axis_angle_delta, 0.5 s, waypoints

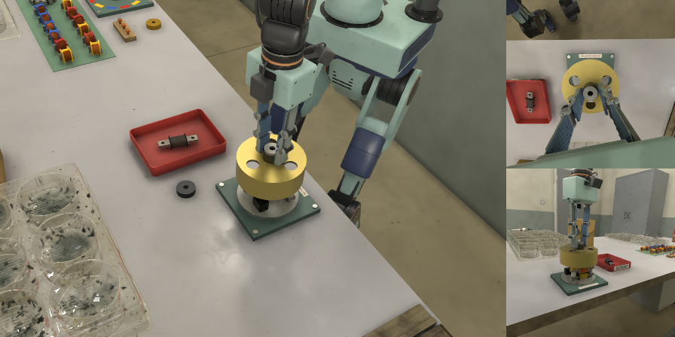R 511 111 143, 0 0 -100, 15 99 0, 32. Base. Camera 1084 451 755, -59 -39 -71, -59 80 5

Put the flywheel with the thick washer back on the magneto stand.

position: -0.1 0.0 -2.1; gripper: 2.1
base: 0.0 0.0 0.0
